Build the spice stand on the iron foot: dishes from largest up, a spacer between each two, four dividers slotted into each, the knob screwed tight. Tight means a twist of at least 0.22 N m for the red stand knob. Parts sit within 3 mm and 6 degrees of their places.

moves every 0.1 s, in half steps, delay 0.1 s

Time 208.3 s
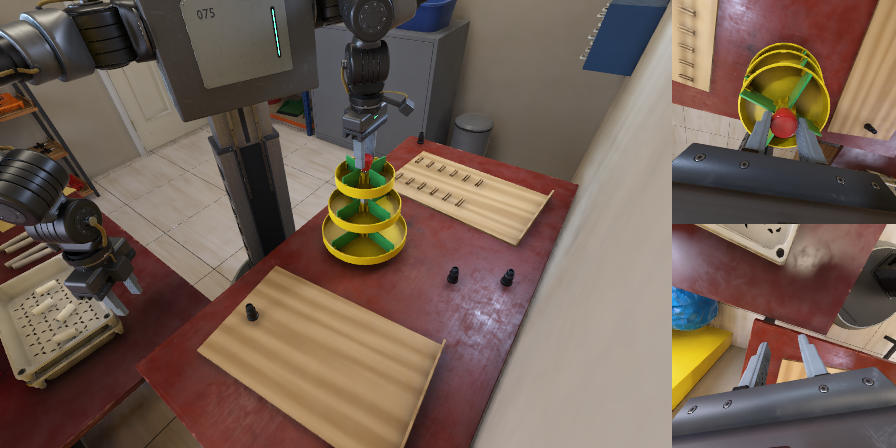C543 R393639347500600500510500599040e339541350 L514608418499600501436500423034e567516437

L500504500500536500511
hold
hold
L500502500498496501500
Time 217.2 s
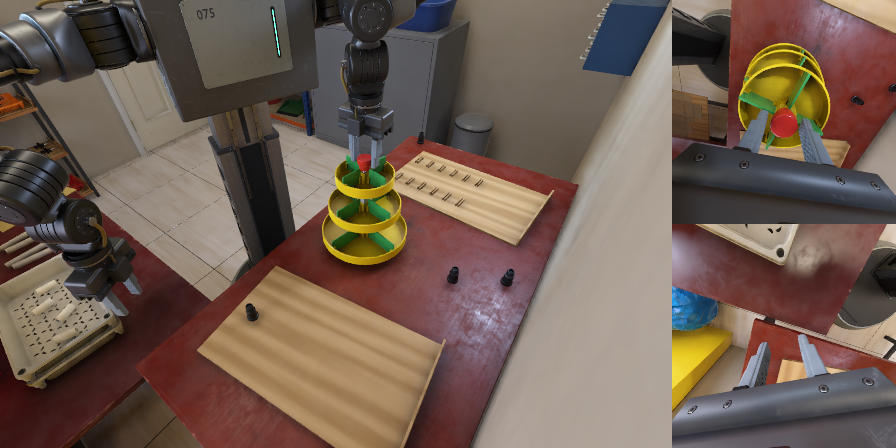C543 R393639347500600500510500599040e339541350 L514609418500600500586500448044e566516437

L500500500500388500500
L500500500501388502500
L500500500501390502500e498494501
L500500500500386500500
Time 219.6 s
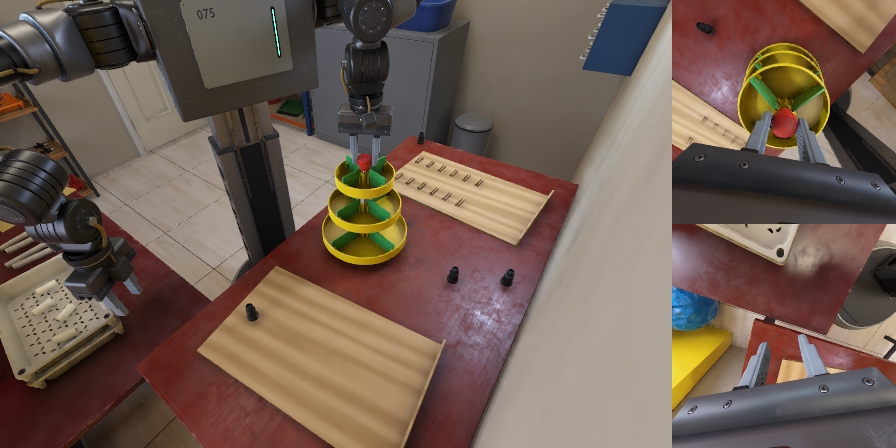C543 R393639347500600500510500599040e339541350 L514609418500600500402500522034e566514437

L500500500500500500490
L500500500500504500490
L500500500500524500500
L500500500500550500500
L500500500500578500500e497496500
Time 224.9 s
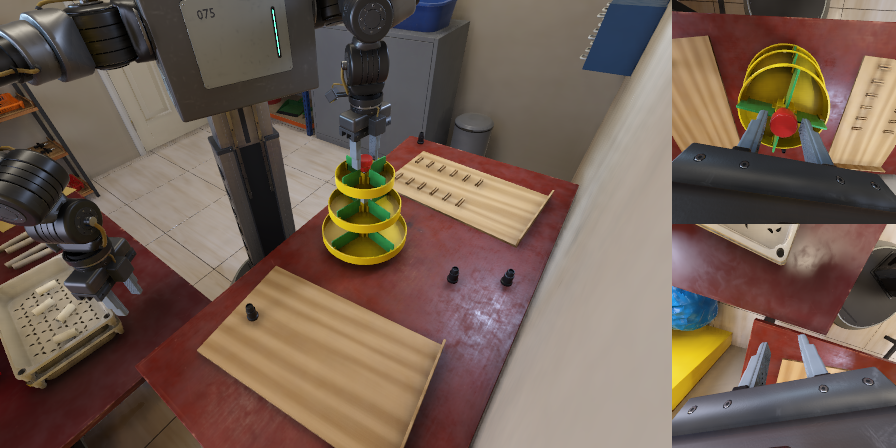C543 R393639347500600500510500599040e339541350 L514609418500600500567500574045e564511437

L500500500500390500500e497492500
L500500500500388500500
L500500500500388500500
L501500502500388500500
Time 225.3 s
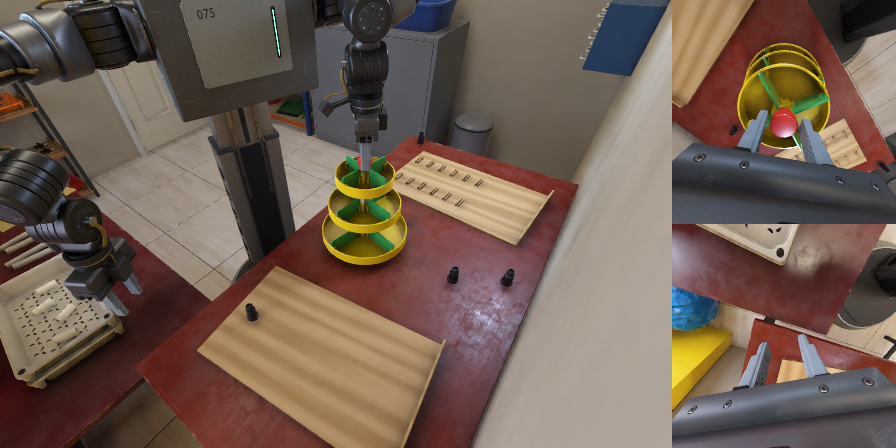C543 R393639347500600500510500599040e339541350 L514609418500600500489500599045e564511437

L501500502500388500500e497496500
L500500500500386500500
L500500500500390500500
L500500500500410500500
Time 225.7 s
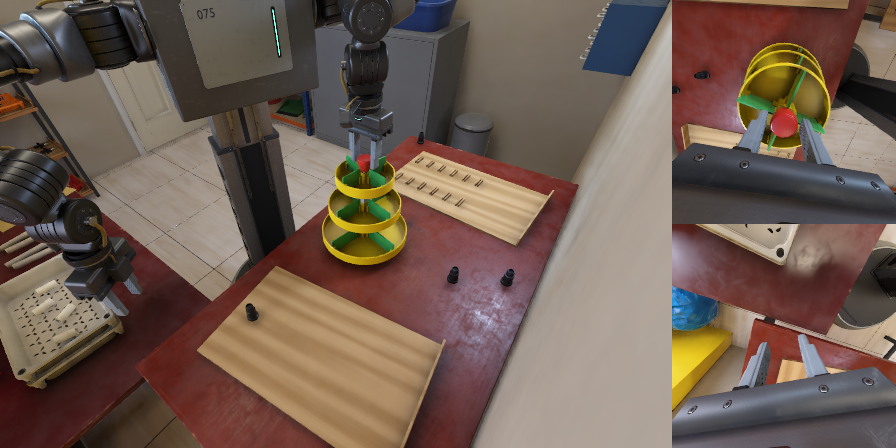C543 R393639347500600500510500599040e339541350 L514609418500600500418500558045e564510437

L500500500500438500500e497494500
L500500500500466500500
hold
hold
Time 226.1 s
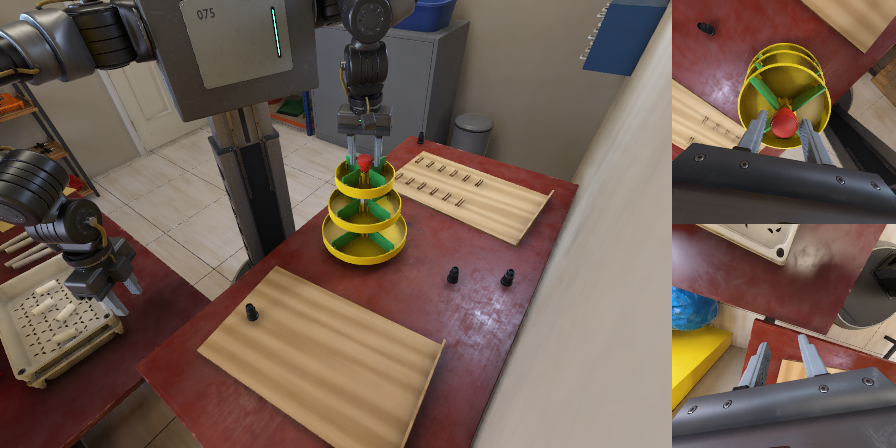C543 R393639347500600500510500599040e339541350 L514609418500600500402500522045e563510436

L500498500500500500460
L500498500500500500460
L500500500500502500460
hold
hold
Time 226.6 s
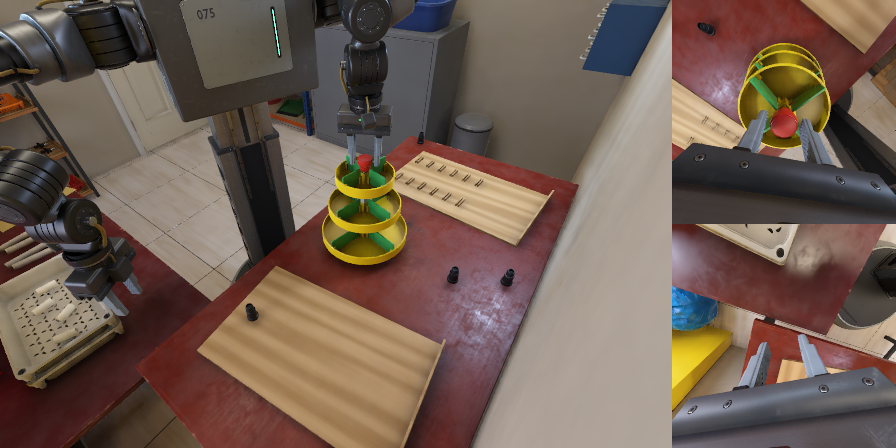C543 R393639347500600500510500599040e339541350 L514609418500600500402500522045e563510436

hold
L501500502500500500465
hold
L500500500500504500500
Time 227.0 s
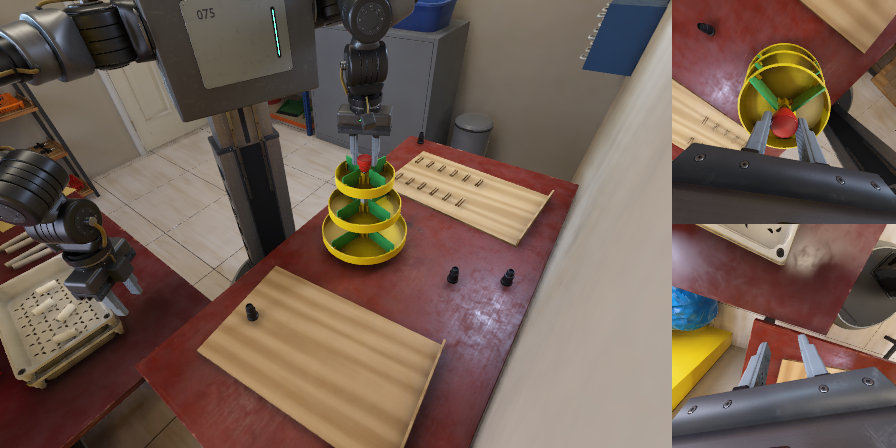C543 R393639347500600500510500599040e339541350 L514609418500600500403500522034e563510436

L500500500500522500500
L500500500500548500500
L500500500500578500500
L500500500500600500500
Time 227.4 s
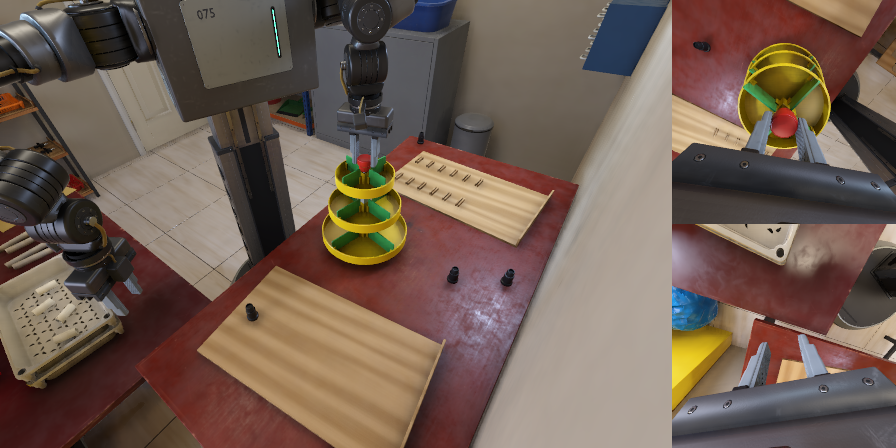C543 R393639347500600500510500599040e339541350 L514609418500600500411500546033e564510436

L500500500500610500500e501498502
L500500500500612500500
L500500500500612500500
L500500500500612500500e500502500
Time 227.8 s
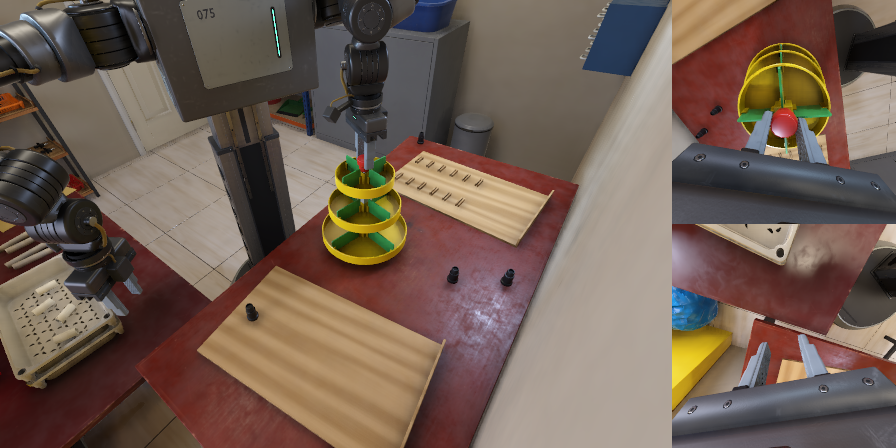C543 R393639347500600500510500599040e339541350 L514609418500600500474500597033e564511437

L500500500500612500500
L500500500500612500500
L500500500500614500500e500500500
L500500500500614500500
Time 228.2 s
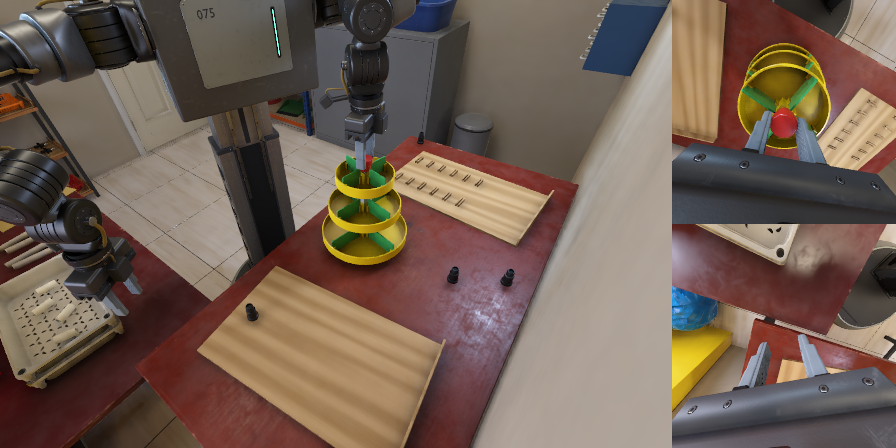C543 R393639347500600500510500599040e339541350 L514609418500600500555500584033e565512437

L500500500499612498500
L500500500499612498500
L500500500500612500500e497498500
L500500500500614500500
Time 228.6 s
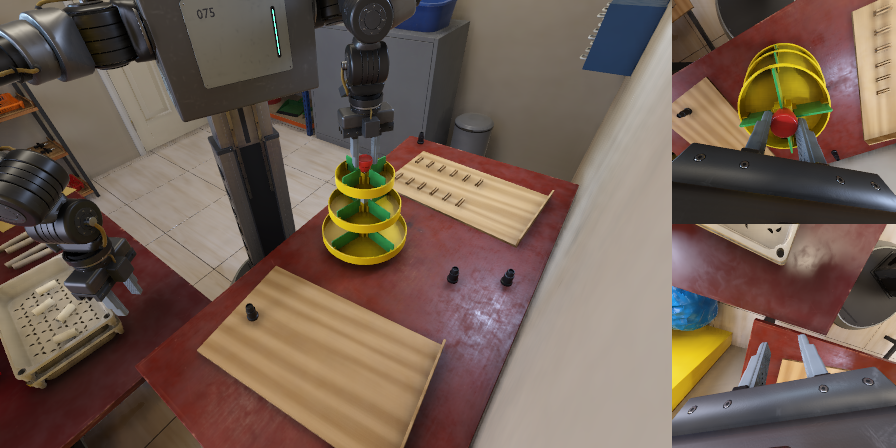C543 R393639347500600500510500599040e339541350 L514609418499600500599501514033e565512437

L500500500499614498500
L500500500499612498500
L500500500499612498500e496498498
L500500500499612498500
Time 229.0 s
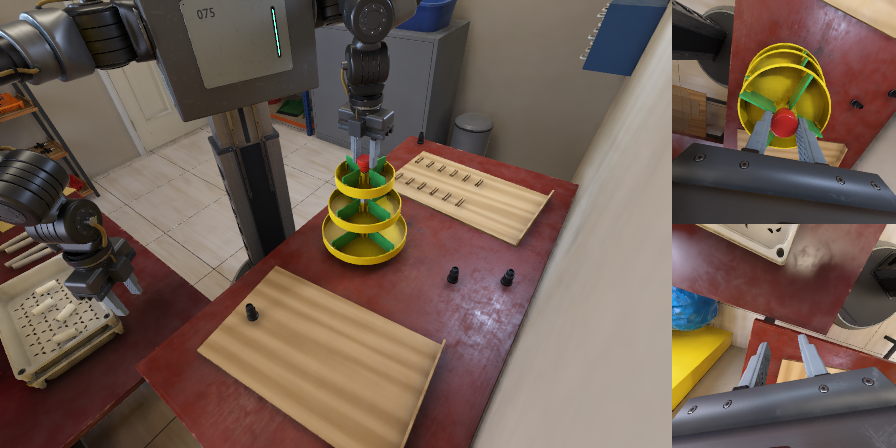C543 R393639347500600500510500599040e339541350 L514609418499600500576501435033e565513437

L500500500499614498500
L500500500499612498500e498500497
L500500500499612498500
L498500501499612498500
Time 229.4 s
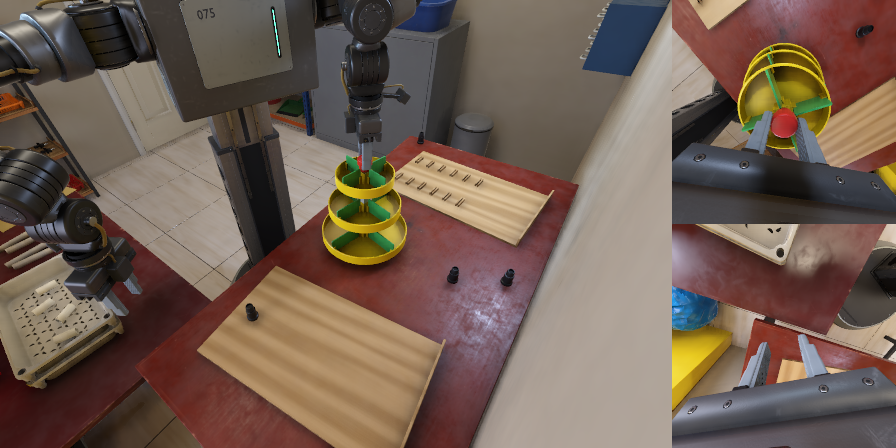C543 R393639347500600500510500599040e339541350 L514609418500600501502501400033e565513437

L500500500497612500500e501498502
L500500500498608501500
L498500501498588501500
L500500500498566501514
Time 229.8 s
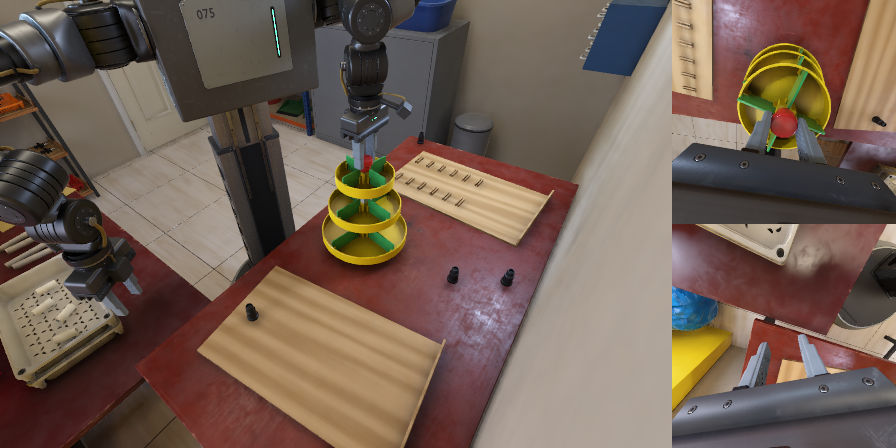C543 R393639347500600500510500599040e339541350 L514609418500600500429501430033e564513436

L500500500498536501511
hold
hold
L498500501500496500500
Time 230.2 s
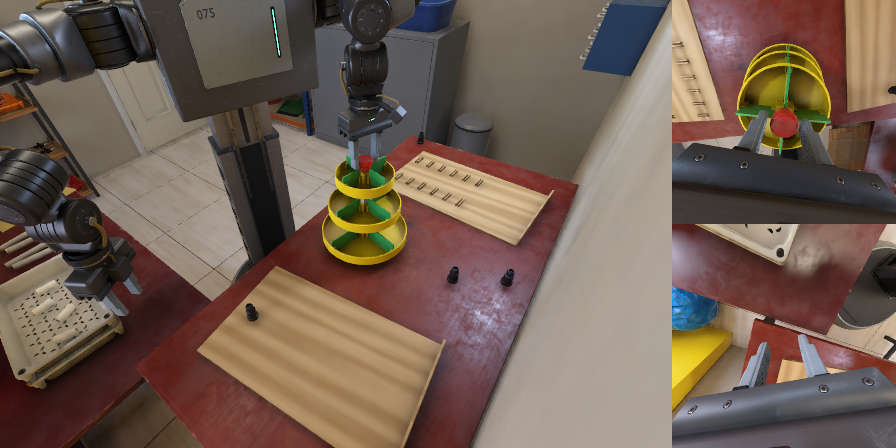C543 R393639347500600500510500599040e339541350 L514609418500600500415500448044e565513437

L498500501500476500500
L500498500500450500500
L500498500501420502500e500494503
L500500500501396502500
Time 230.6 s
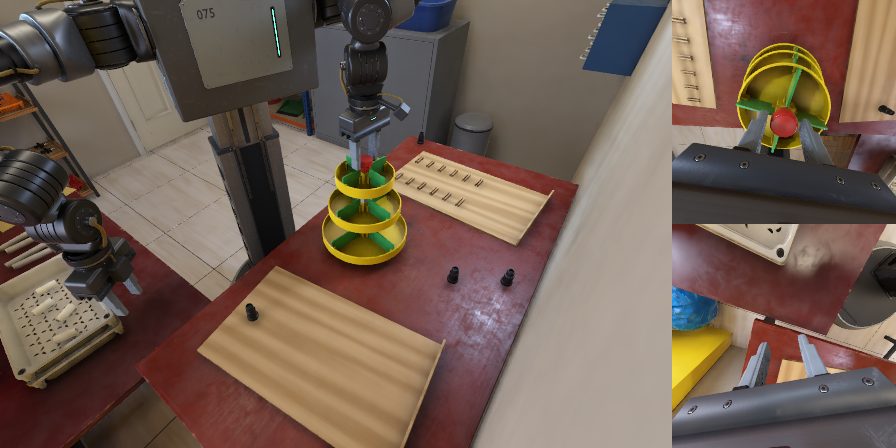C543 R393639347500600500510500599040e339541350 L514609418500600500432500427044e565513436

L501500502500388500500
L503500500500386500500e498494501
L500500500500386500500
L500498500500384500500
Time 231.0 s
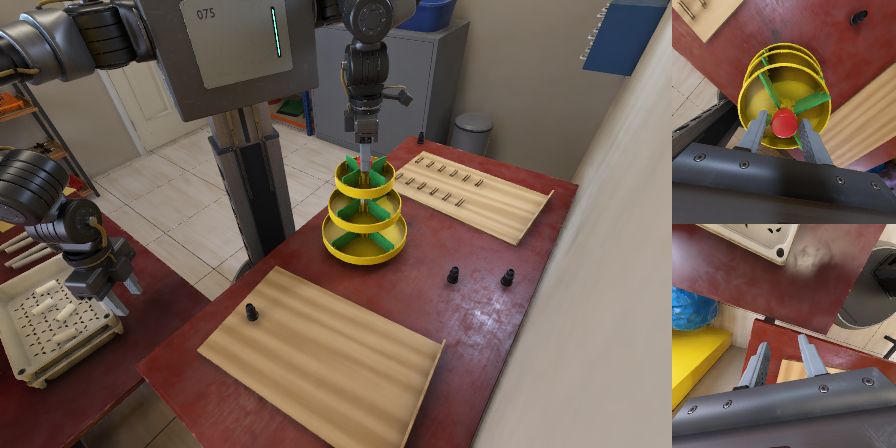C543 R393639347500600500510500599040e339541350 L514609418500600500509500400044e565512437

L500498500500384500500
L501500502500384500500e498496501
L500502500500384500500
L500500500500386500500
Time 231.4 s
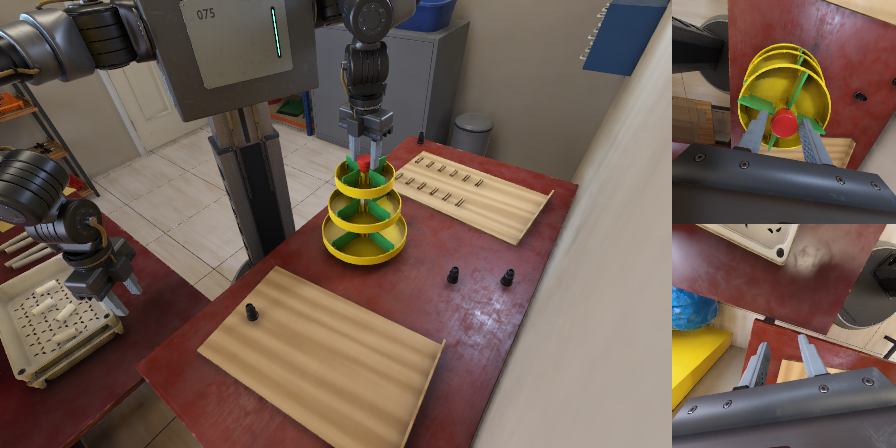C543 R393639347500600500510500599040e339541350 L514609418500600500582500443044e565512437

L500498500500384500500e497494500
L500500500500386500500
L500500500500386500500
L500500500500384500500
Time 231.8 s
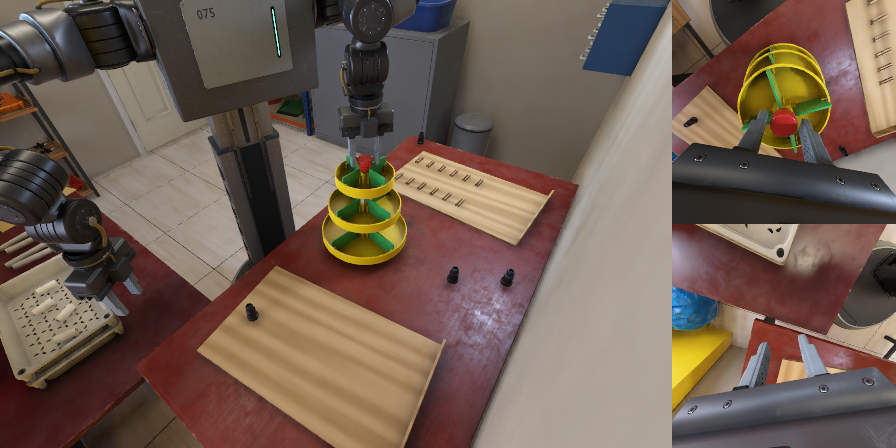C543 R393639347500600500510500599040e339541350 L514609418500600500597500526044e564511437

L500500500500386500500e497494500
L500500500500384500500
L498498501500384500500
L500500503500384500500
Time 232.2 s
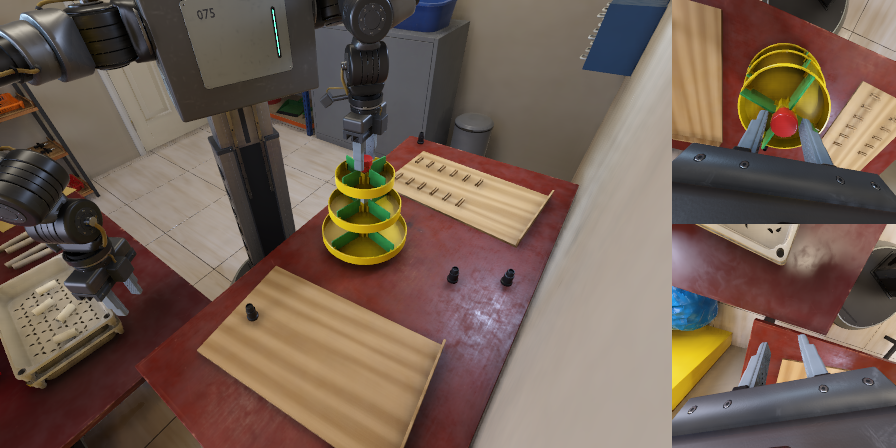C543 R393639347500600500510500599040e339541350 L514609418500600500542500591044e564511437

L501500502500386500500e497496500
L500500500500390500500
L500500500500410500500
L500500500500434500500
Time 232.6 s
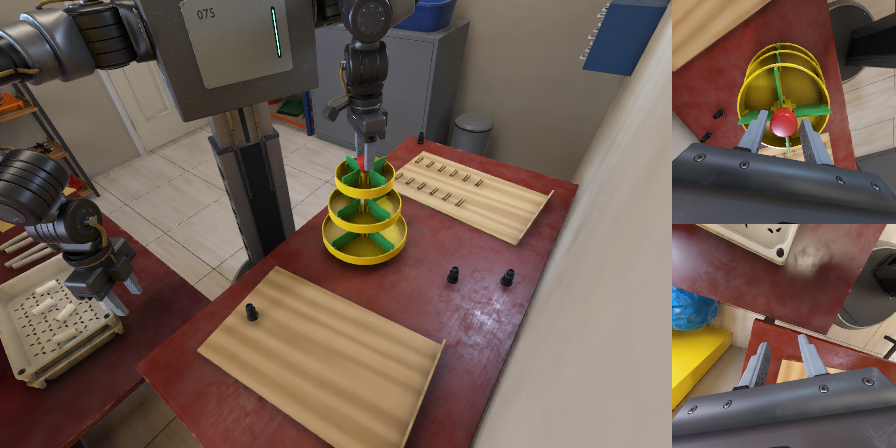C543 R393639347500600500510500599040e339541350 L514609418500600500462500592044e564511437

L500500500500464500500
hold
hold
L500500500500500500460
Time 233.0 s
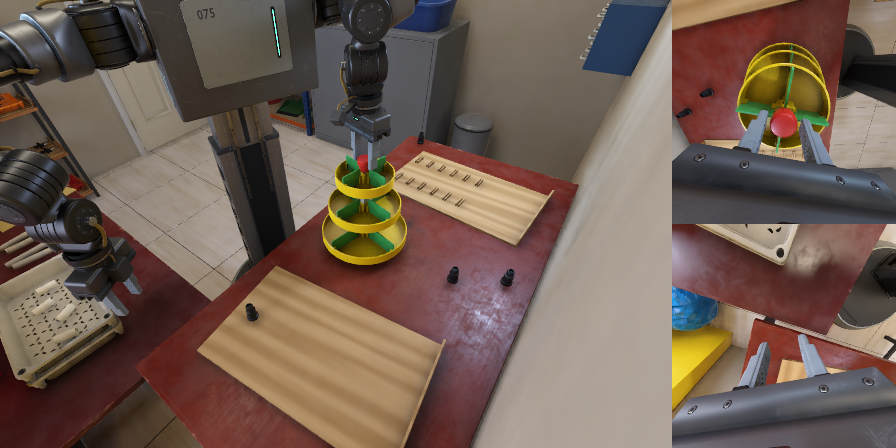C543 R393639347500600500510500599040e339541350 L514609418500600500442500581044e564511436

L500500500500500500460
L500500500500500500460
L500500500500500500465
L500500500500504500500
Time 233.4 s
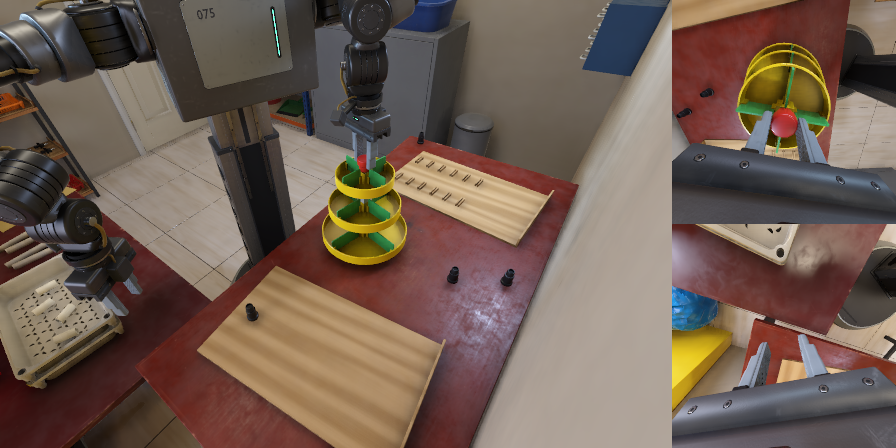C543 R393639347500600500510500599040e339541350 L514609418500600500442500581034e564511436

L500500500500520500500e501492502
L500500500500538500500
L500500500500560500500
L500500500500578500500
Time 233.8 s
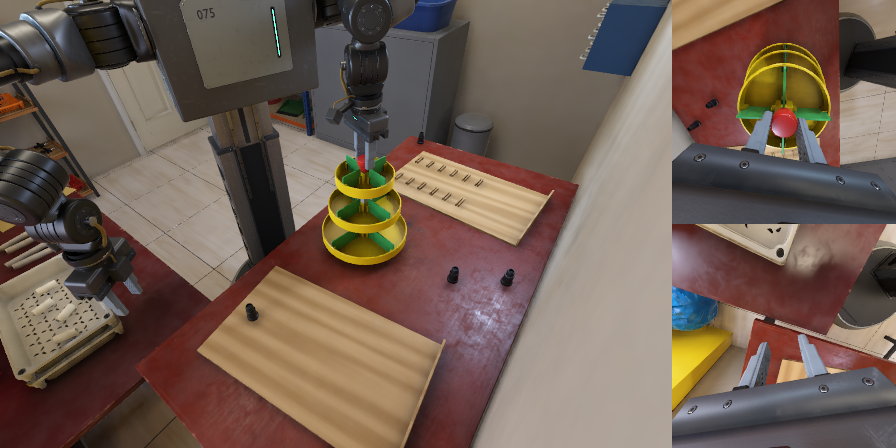C543 R393639347500600500510500599040e339541350 L514609418500600500459500591033e564511436

L500500500500588500500
L501500502500584500500e501498502
L501500502500568500500
L501500502500556500500
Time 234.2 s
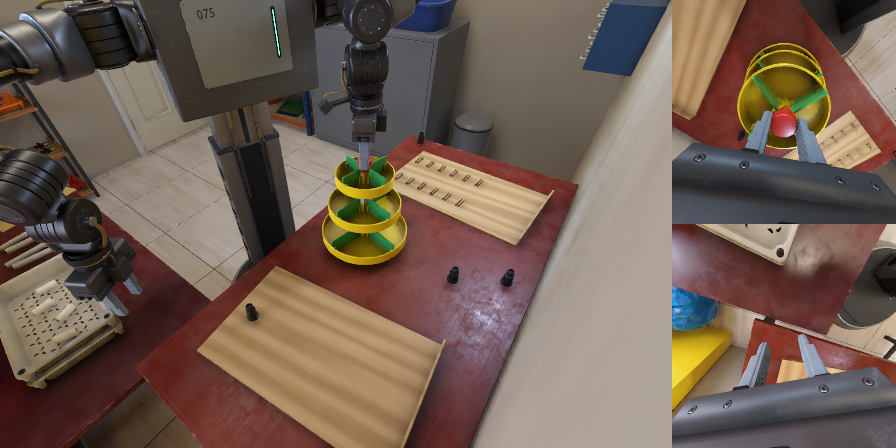C543 R393639347500600500510500599040e339541350 L514609418500600500520500598033e564511437

L501500502500560500500
L500500500500570500500
L500500500500576500500
L500500500500576500500e497496500
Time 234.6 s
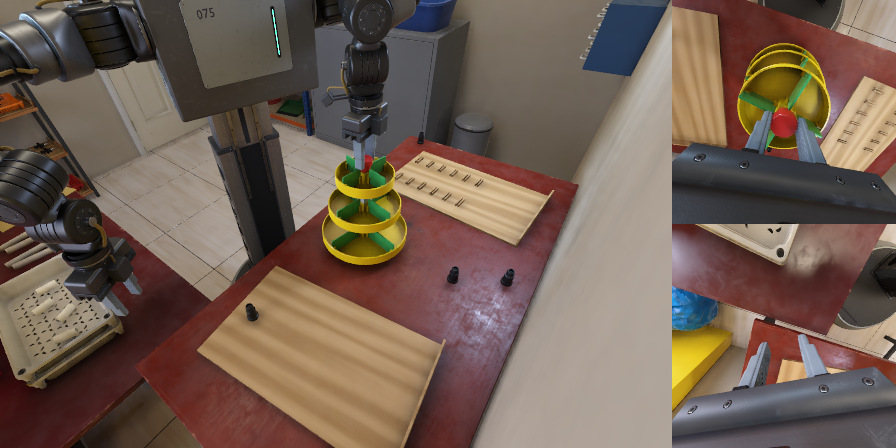C543 R393639347500600500510500599040e339541350 L514609418500600500563500577033e565512437

L500500500500578500500
L500500500500578500500
L500500500500578500500
L500500500499578498500
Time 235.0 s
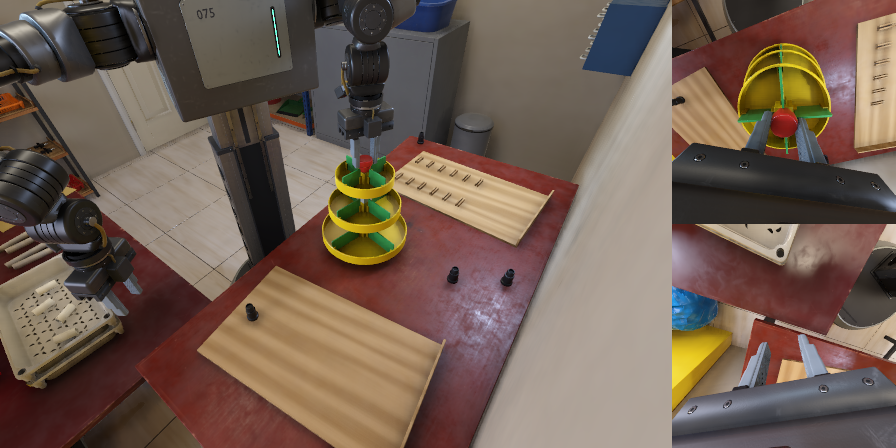C543 R393639347500600500510500599040e339541350 L514609418499600500596500529033e565512437

L500500500499576498500e499498498
L500500500500576500500
L500500500500576500500
L500500500499574498500
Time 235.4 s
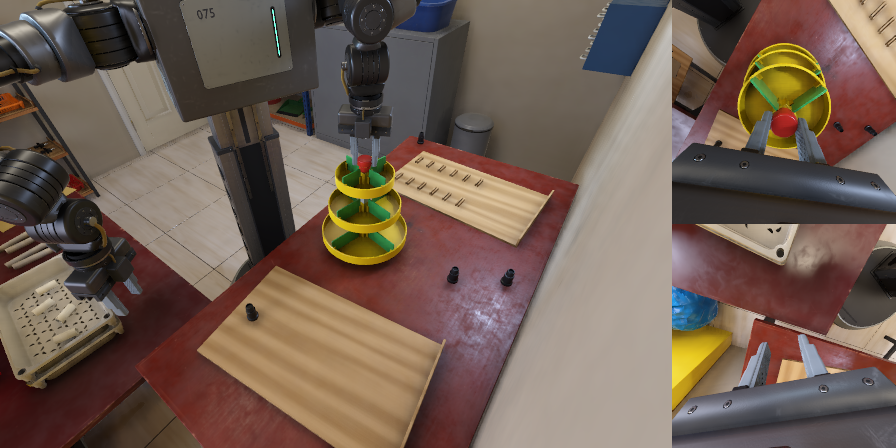C543 R393639347500600500510500599040e339541350 L514609418499600500596501472033e565512437

L500500500499556498500e499496498
L500500500500474500500
hold
hold
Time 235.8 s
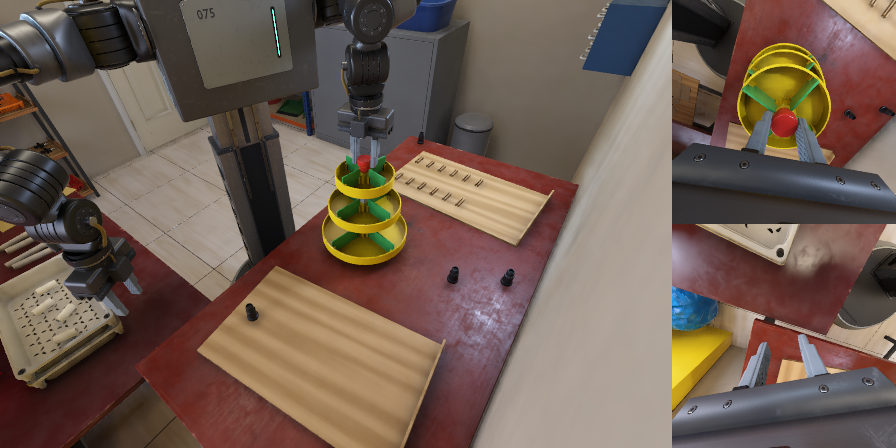C543 R393639347500600500510500599040e339541350 L514609418499600500593501463033e565513437

hold
hold
L500500500500506500500
L500500500500514500500
L500500500500524500500
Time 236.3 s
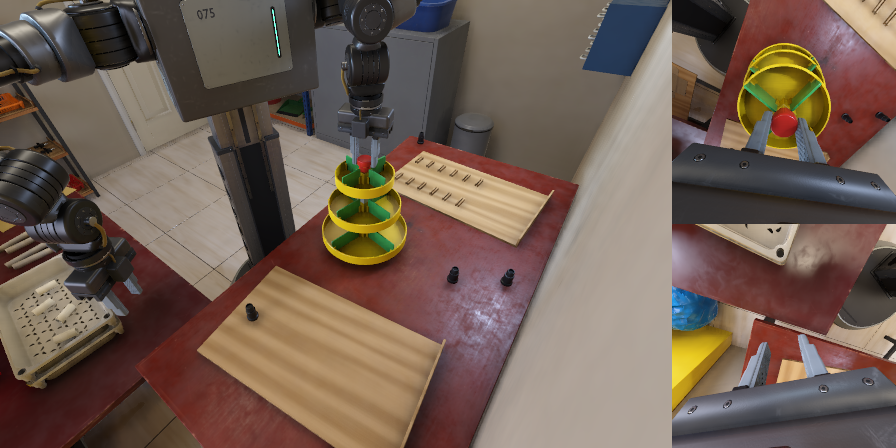C543 R393639347500600500510500599040e339541350 L514609418499600500593501462033e565513437

L500500500500530500500
L500500500500534500500
L500500500500536500500
L500500500500536500500
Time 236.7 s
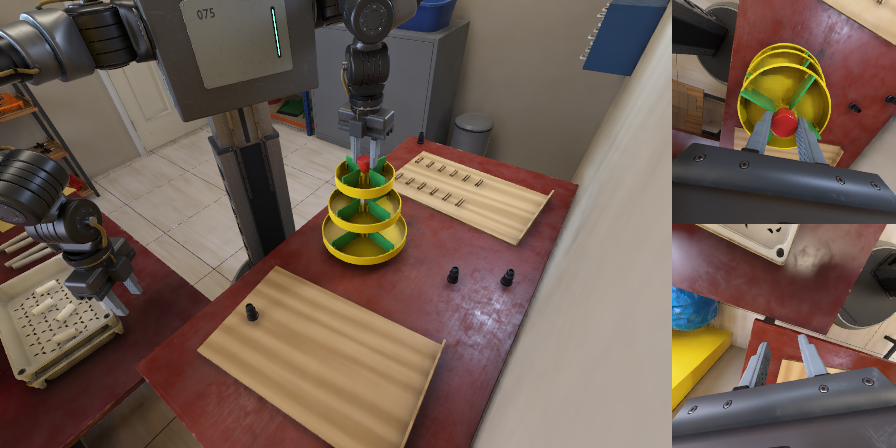C543 R393639347500600500510500599040e339541350 L514609418499600500584501445033e565513437

L500500500500534500500
L500500500500530500500
L500500500500522500500
hold
